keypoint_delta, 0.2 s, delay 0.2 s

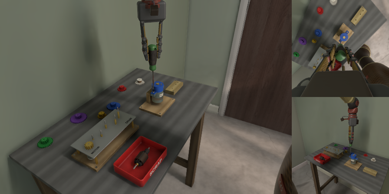R 15 290 743, 0 100 -1, 99 0 14, 32. Camera 550, -2 55 84, 100 3 0

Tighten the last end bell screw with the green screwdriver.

R505502500537500522462500478
